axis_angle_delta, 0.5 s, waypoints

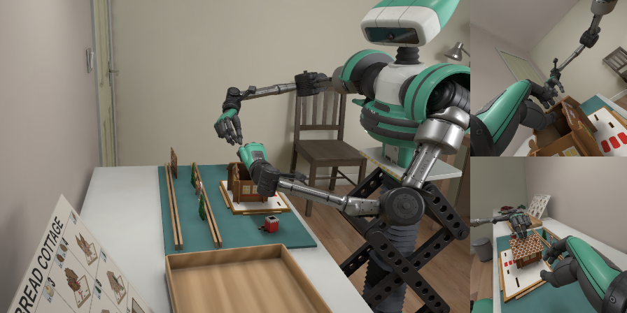R 486 -227 968, -26 60 -76, 73 64 25, 19, tips 15 30 125, 24 64 125, 6 64 125, -10 40 66, -21 39 60. L 480 -42 953, 5 -82 -57, 2 57 -82, 12, tips 15 -33 124, 24 -61 125, 7 -61 125, -10 -40 65, -22 -39 59. Base. Camera 788 1154 1387, -20 -93 -32, -98 20 5

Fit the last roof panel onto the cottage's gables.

right position: 11.5 0.6 0.6; rotation: -0.97 0.00 -0.24 32.1; gripper: 1.9; thumb: 0.0 0.0 0.0; index: 0.0 0.0 0.0; middle: 0.0 -0.1 0.0; ring: 0.0 0.0 -0.1; little: 0.0 0.0 0.0
left position: -0.7 10.1 3.8; rotation: 0.25 0.92 0.30 28.2; gripper: 4.2; thumb: 0.0 1.5 0.0; index: 0.0 -1.5 0.0; middle: 0.0 -1.5 0.0; ring: 0.0 -0.1 0.0; little: 0.0 -0.1 0.0
base: 0.0 0.0 0.0
